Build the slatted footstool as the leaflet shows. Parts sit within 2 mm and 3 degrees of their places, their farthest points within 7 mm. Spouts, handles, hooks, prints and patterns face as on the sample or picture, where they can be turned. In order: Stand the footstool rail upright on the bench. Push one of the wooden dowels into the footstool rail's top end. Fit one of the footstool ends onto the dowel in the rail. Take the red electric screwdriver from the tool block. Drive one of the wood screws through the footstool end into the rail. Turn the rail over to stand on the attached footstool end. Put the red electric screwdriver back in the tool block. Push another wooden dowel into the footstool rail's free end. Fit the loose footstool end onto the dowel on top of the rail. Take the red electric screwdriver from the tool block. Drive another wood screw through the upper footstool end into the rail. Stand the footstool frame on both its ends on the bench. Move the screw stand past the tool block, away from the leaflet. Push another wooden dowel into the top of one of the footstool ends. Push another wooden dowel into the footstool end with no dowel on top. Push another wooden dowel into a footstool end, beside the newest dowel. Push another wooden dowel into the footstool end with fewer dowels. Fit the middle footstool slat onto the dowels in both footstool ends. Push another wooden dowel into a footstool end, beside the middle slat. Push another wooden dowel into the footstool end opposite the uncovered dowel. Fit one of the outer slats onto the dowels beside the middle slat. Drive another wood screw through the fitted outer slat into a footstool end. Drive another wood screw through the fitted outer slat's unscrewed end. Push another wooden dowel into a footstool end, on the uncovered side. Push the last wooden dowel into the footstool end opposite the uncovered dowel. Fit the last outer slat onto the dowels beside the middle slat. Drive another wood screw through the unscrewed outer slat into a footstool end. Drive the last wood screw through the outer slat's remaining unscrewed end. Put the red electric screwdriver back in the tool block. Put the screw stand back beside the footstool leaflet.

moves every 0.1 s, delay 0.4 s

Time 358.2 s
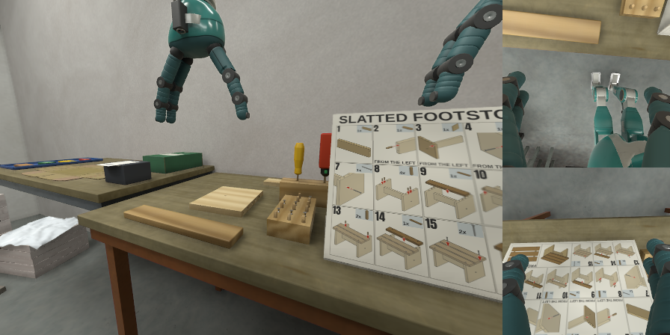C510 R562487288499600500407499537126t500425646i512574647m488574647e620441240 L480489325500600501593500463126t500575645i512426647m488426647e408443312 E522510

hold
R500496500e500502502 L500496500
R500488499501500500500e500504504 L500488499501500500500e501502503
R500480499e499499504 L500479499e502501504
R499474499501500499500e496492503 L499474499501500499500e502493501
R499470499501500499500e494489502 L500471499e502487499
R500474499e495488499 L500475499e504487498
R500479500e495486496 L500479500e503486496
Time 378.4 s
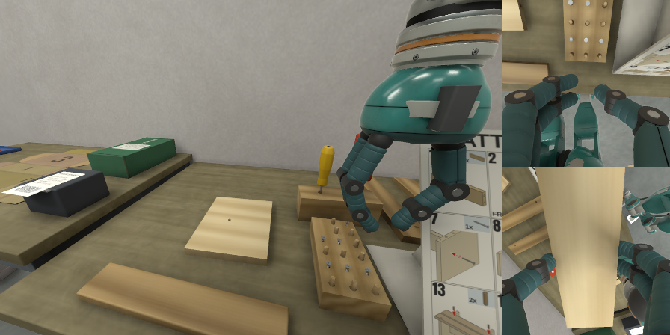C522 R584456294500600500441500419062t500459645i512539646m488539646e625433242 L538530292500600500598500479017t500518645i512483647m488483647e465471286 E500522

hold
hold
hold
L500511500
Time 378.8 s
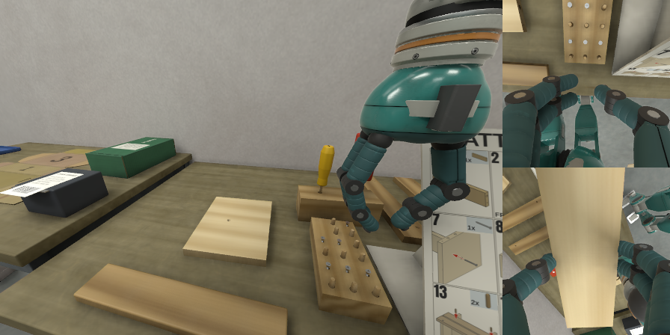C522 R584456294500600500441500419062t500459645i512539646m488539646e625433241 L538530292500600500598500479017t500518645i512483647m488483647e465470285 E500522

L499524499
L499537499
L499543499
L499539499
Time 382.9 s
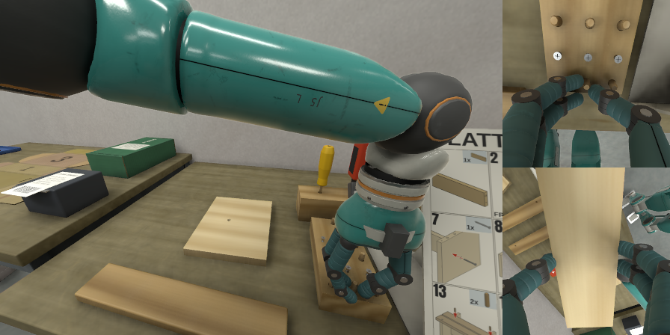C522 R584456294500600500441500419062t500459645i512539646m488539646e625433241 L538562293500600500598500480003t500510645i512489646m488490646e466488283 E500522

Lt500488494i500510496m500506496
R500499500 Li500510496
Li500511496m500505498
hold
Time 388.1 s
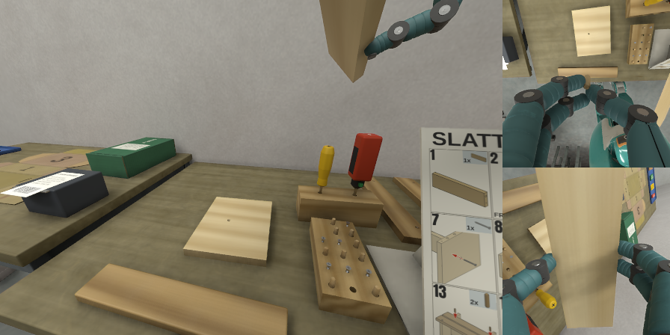C522 R529479313427565521449428547062t500459645i512539646m488539646e626443247 L483448327496600503595505469000t500508645i512491646m488497645e440419273 E500522

R480508507490509513500
R480508506490509512500
R481508506490508512500
R480509506489507513500
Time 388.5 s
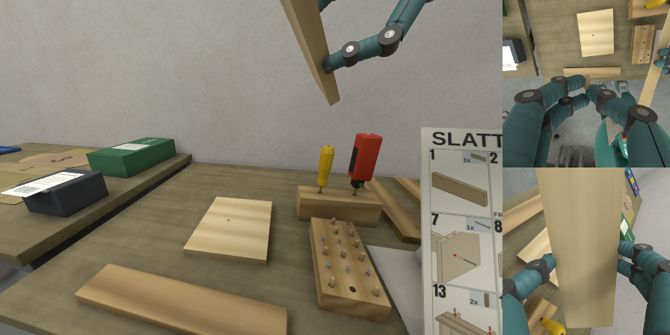C522 R520482316419555523470429563062t500459645i512539646m488539646e624446252 L481443329496600504595506468000t500508645i512491646m488497645e445416271 E500522

R480509507489507513500
R480509507489506513500
R480508507489505513500e493529513
R480509506488505513500e492534513
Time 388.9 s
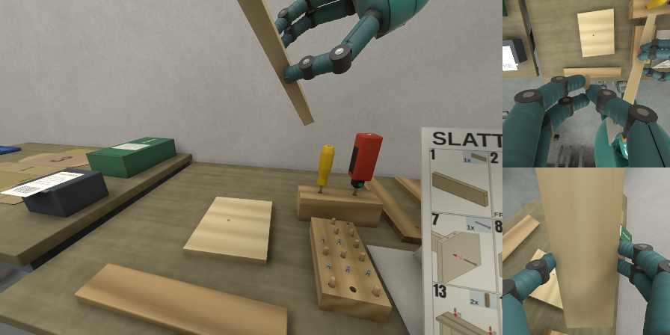C522 R511486319413543526492436577062t500459645i512539646m488539646e622451257 L481443329495600504595506468000t500508645i512491646m488497645e444416271 E500522

R480509506488504513500e491536512
R480509506488503513500e489537511
R480508506488503513500
R481508506488503513500
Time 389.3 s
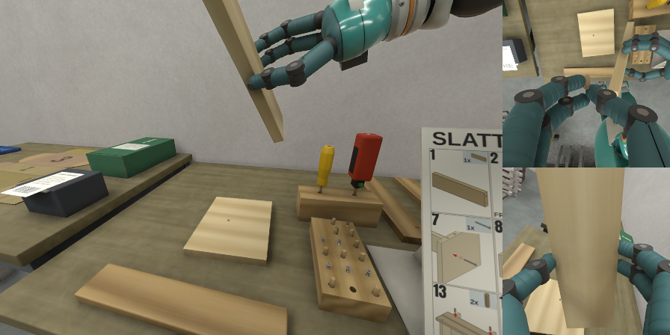C522 R502489322408530527510451587062t500459645i512539646m488539646e618461263 L481443329495600504595506468000t500508645i512491646m488497645e444416271 E500522

R480510506488503513500
R480509506488503513500e482542504
R480508506488504513500e481543501
R484507505490503511500e483534500
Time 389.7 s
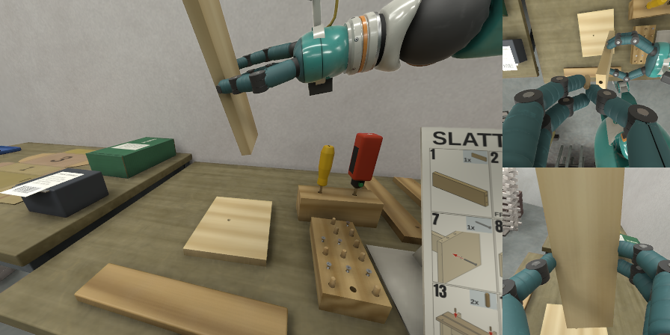C522 R494493324405516528522471593062t500459645i512539646m488539646e614476268 L481443329495600504595506468000t500508645i512491646m488497645e444416271 E500522

R487505503493502508500
R493503502496501505500
hold
hold
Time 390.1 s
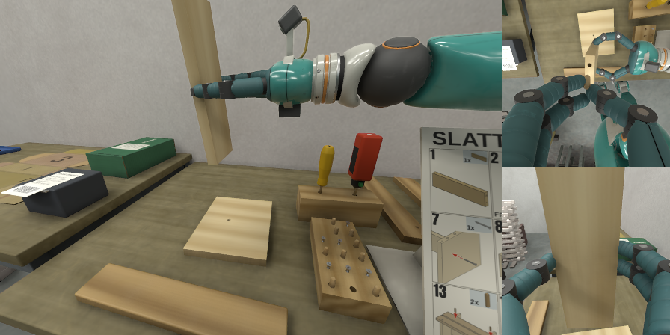C522 R485496327405503530530494595062t500459645i512539646m488539646e606493270 L481443329495600504595506468000t500508645i512491646m488497645e444416271 E500522

hold
hold
B500503498
B500507495
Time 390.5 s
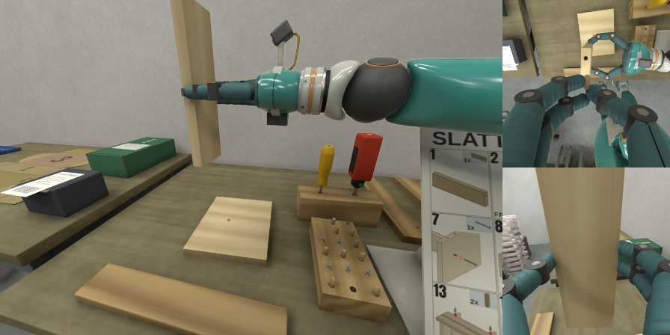C522 R483497328405499531531501595062t500459645i512539646m488539646e602500270 L481443329495600504595506468000t500508645i512491646m488497645e444416271 E500522

B500511492
B500515490
B500518488
B500521486
B500525484
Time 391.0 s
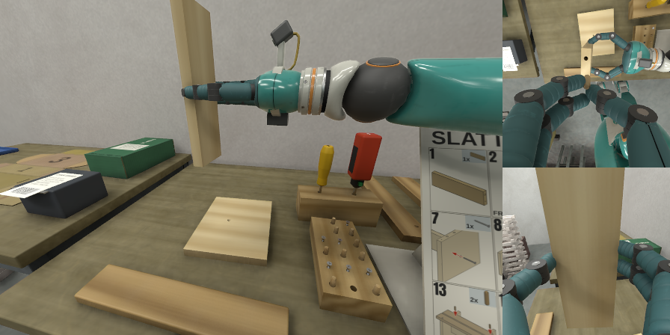C522 R483497328405499531531500595062t500459645i512539646m488539646e602500270 L481443329495600504595506468000t500508645i512491646m488497645e444416271 E500522

B501527482
B501529480
R500500500 B500532478
B500534477
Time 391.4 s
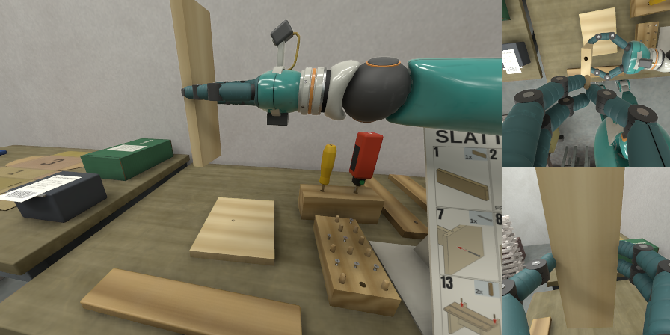C522 R483497328405499531531500595062t500459645i512539646m488539646e603500270 L481443329495600504595506468000t500508645i512491646m488497645e445416271 E500522

B501536476
B501537475
B501538474
B501538474
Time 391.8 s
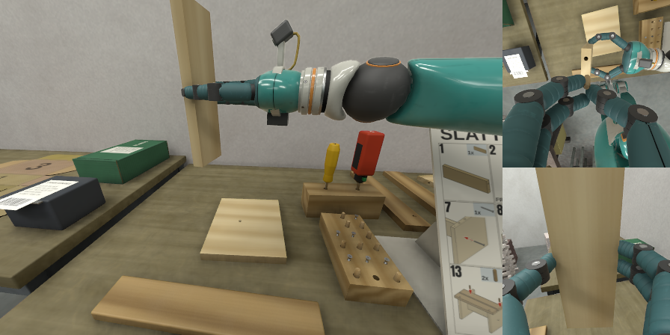C522 R483497328405499531531500595062t500459645i512539646m488539646e603500270 L481443329495600504595506468000t500508645i512491646m488497645e445416271 E500522

B500538474
B500538474
B501538474
B501538475
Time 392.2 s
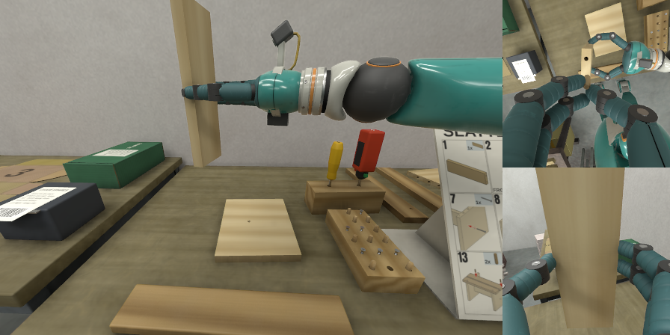C522 R483497328405499531531500595062t500459645i512539646m488539646e602500270 L481443329495600504595506468000t500508645i512491646m488497645e445416271 E500522

B501536476
B500535476
B500533477
B500531479
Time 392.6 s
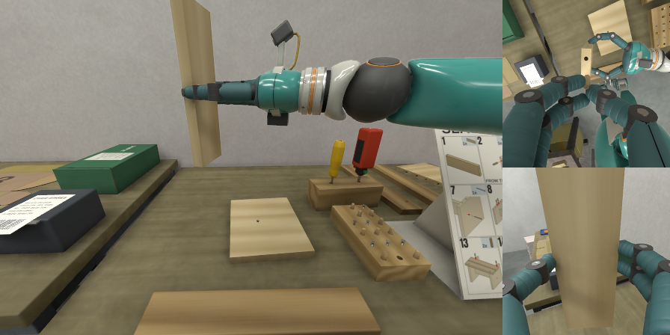C522 R483497328405499531531500595062t500459645i512539646m488539646e602500270 L481443328495600504595506468000t500508645i512491646m488497645e444416271 E500522

B501528481
B501525483
B500522485
B500519487
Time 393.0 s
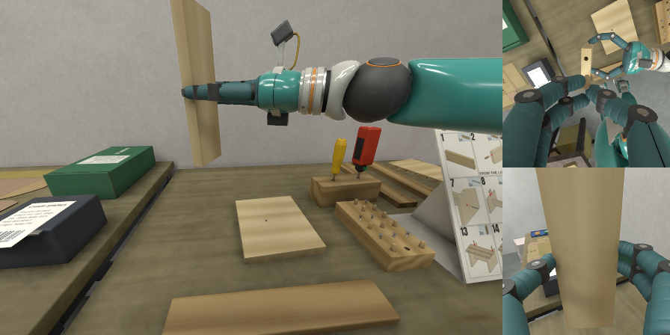C522 R483497328405499531531500595062t500459645i512539646m488539646e603500271 L481443329495600504595506468000t500508645i512491646m488497645e446416271 E500522

B500516489
B500513491
B500509494
B500505497
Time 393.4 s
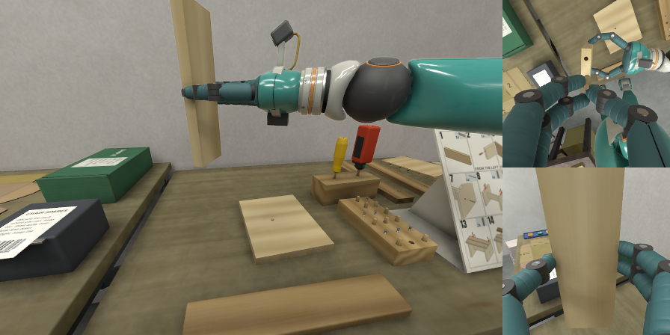C522 R483497328405499531531500595062t500459645i512539646m488539646e603500270 L481443329495600504595506468000t500508645i512491646m488497645e445416271 E500522

hold
hold
hold
hold
